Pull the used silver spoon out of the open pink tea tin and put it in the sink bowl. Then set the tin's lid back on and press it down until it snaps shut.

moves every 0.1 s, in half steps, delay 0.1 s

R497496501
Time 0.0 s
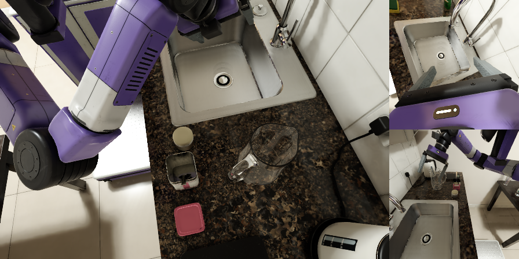C565 R513594359533578552592461500110e434589281

R492502487494500500500
R483510464485500501495
R476516443475500504500
R470520428468498506492
R466522422465498505500
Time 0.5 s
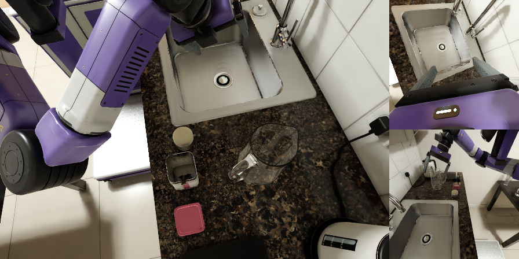C565 R509597350532585541593463505102e431586279

R464522420463500504497
R467520419463500504500e466456477
R467520419465498505497e461444478
R465520418464500506500e462450480
R465520418464500506497e459440484
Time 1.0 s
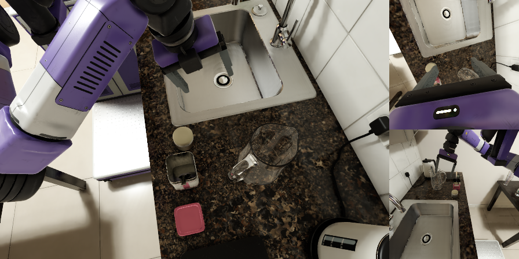C565 R501604327528595510594470518096e422575272

R467520419465498505500e457442485
R467518419465498505497
R466518420465500505500e465458492
R466516420463500504497e461444495
R466516420463500504500e465454496
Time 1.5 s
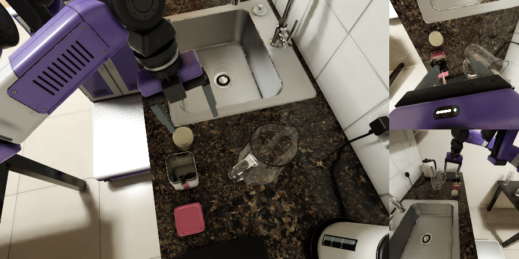C565 R492610304524594477595482527087e411562268

R466516420465500505500
R469514426468500506500
R475510438473500503500
R483506462482500502500
R492500487491500501497
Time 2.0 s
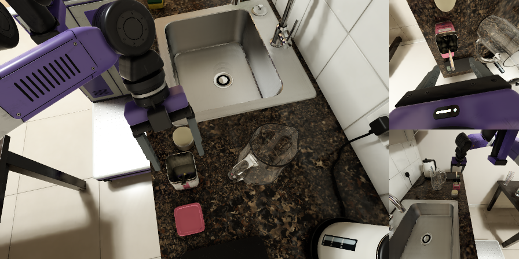C565 R485615284521585451595494531087e403554267

R496496499498500499497
R497496501500500500497
hold
hold
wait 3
R499496504
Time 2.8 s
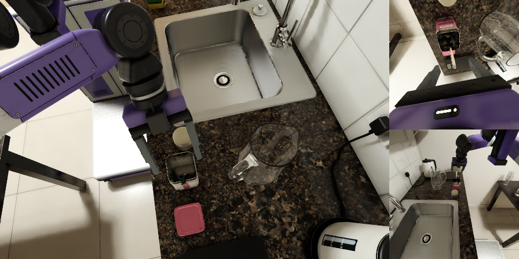C565 R484615283521584449595495531084e402553267

hold
hold
R499500497500500500488
R499516485500498500500
R502534471500498500470
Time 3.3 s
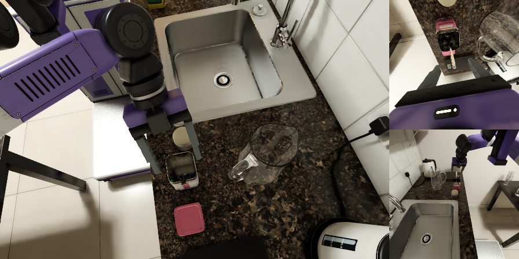C565 R484615283521584449595495531073e402553267

R504544465500498500500
R507546468500496500484
R507540473
R507530479
R503514491
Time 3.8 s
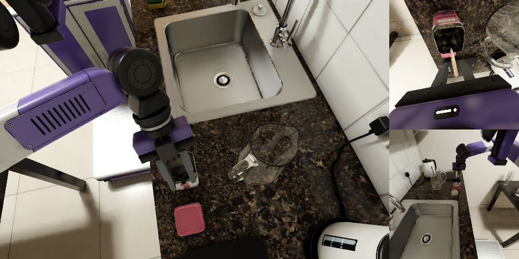C565 R486627275522584450594496533036e400560264

hold
hold
R498498499501500498464
hold
R499496502
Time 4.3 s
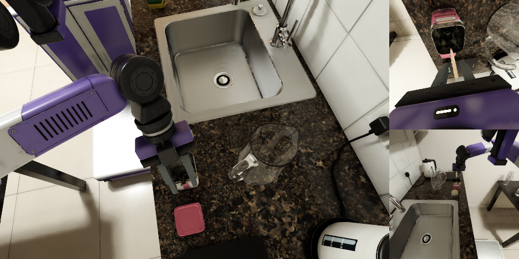C565 R487629274522584450594495533036e399561264

hold
hold
hold
R497472501
R497444501e496474505
R497422501e494466506
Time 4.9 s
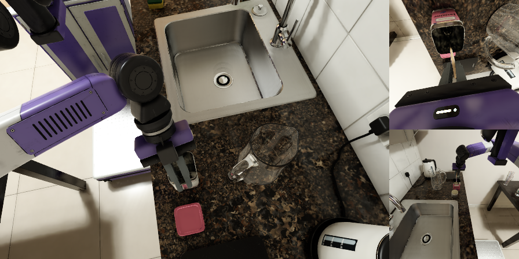C565 R487627274523584450594495533011e399560264

R498410499
R497404501
R499406502
R499420502
R497436501
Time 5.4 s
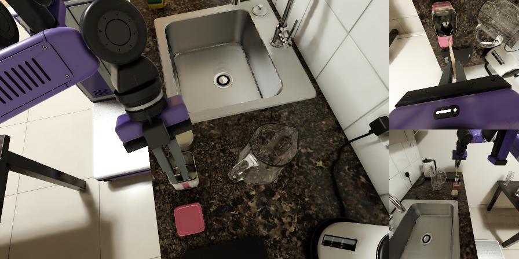C565 R487606274522584450594495533011e397548267

R498462499
R500486500
hold
hold
R500496532503508497500
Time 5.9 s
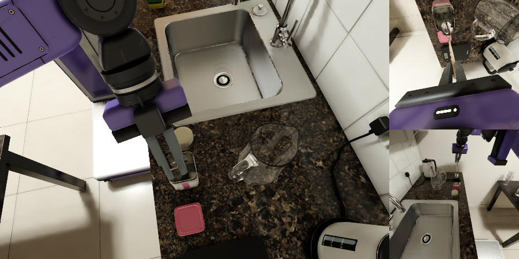C565 R487595274522584450594495533011e396544268

R503498565508516494500e537500511
R508514586513522492500
R513532596518526491500
R516544599518528490500
R518552595518528490500
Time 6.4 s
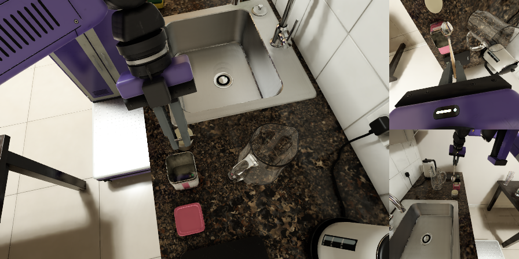C565 R489599291520587455598487517011e407545271

R516560593518528490500
R520560589518528490500
R520564588518528490500e559548519
R519564585519528488500e557556520
R519566585517526487500e552552522
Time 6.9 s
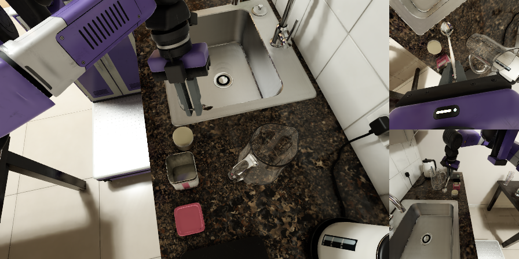C565 R494616316517592465597477487011e424554277

R520568583517526489500
R520570581518528490500
R521570579519528488500
R519572579519528488500
R520574577519526488500
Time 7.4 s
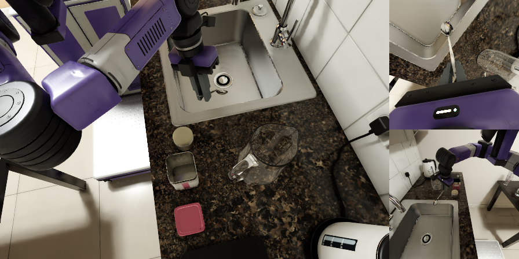C565 R500636339519595476587472458011e438569285

R520574575518526490500
R520574575517528489500
R519578572517528487500e524576534
R520578570519526488500
R519580566519526488500
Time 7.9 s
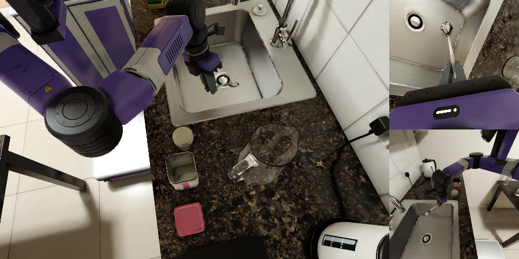C565 R506655358523596485571473435011e448587295

R520582564517528487500
R519586560517528487500
R518586553519526488500
R513586541517526489500
R511584529514524490500
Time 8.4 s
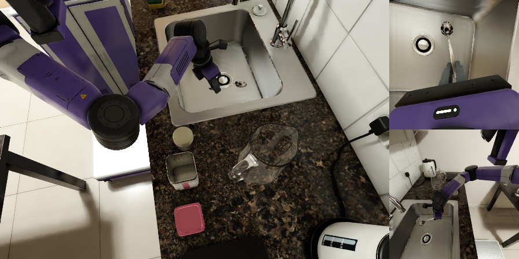C565 R511679375530595494548479415011e450608305

R507570515511514493500
R503550503506506496500
R497538497
R491534497
R493518495
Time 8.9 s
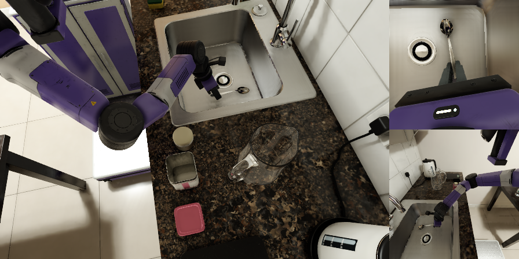C565 R513700381536593499534486407012e446621309

R496504499
hold
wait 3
R498496499
R499496497
hold
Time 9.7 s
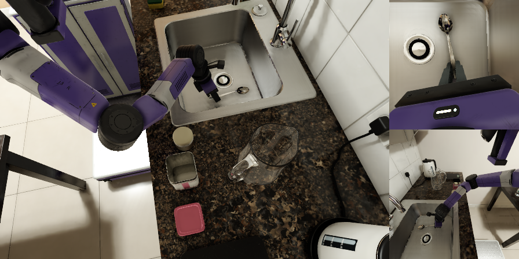C565 R513703380535593499534486407011e446622309

hold
hold
R497496501501500498529
hold
hold
hold
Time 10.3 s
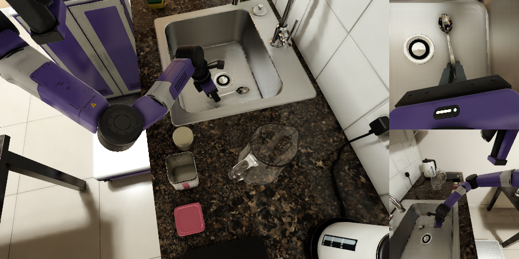C565 R513703380536593499534486407011e445622309

hold
hold
hold
hold
R497482501
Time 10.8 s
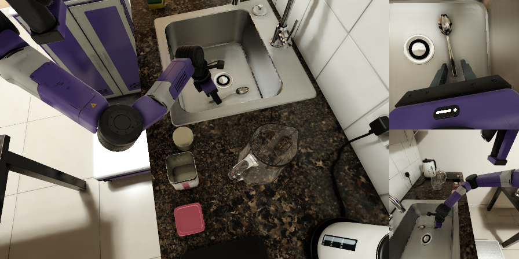C565 R513702380536593499534486407040e445622309

R494454504
R490424505503502499500
R487404502
R486394493503502497500
R484392484503502497500
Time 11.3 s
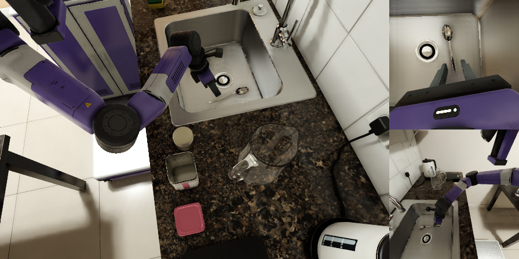C565 R511685380537593500533487407040e446616305

R485396471503502499500
R483400462503502499500
R481406451503502499506
R482410443503502499500
R482414436503502499513
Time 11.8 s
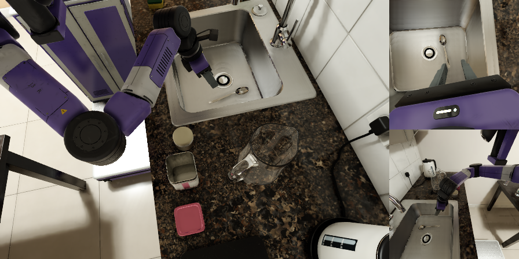C565 R507658370539592502531489406046e443603294

R482420430503502497500
R480428423503502497508
R480432417503504499500
R482438413503502499508
R482444411503502499500
